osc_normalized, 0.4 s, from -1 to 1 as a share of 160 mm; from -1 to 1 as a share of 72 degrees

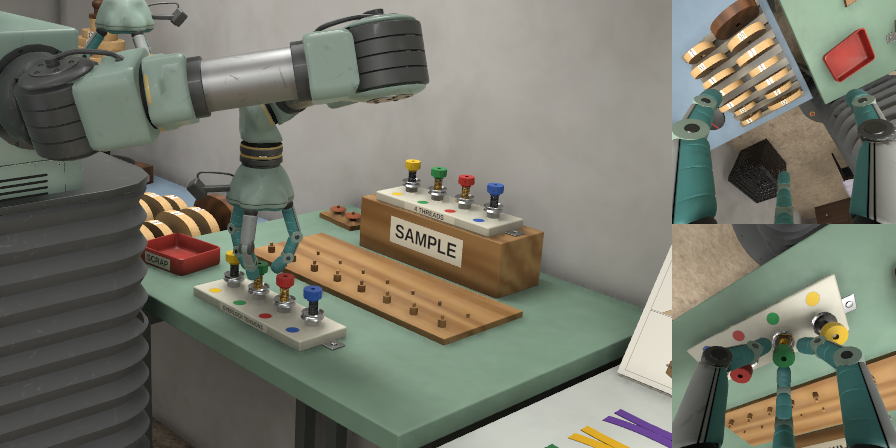R 347 -189 68, 0 0 -100, 84 55 0, 34, tips 0 -25 147, 22 12 147, -22 12 147. L 382 231 260, 0 0 -100, 0 -100 0, 142, tips 0 82 147, 71 -41 147, -71 -41 147. Base. Camera -494 -1268 559, 64 70 -30, 75 -66 4

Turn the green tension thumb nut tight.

[0.003, -0.004, -0.001, 0.000, 0.000, 0.003, 0.51, 0.000, 0.000, 0.000, 0.000, 0.000, 0.000, 0.000, 0.000, 0.000, 0.000, 0.000, 0.000, 0.000, 0.000, 0.000, -1.00, 0.000, 0.000, 0.000, 0.000, 0.000, 0.000, 0.000, 0.000, 0.000, 0.000, 0.000, 0.000]
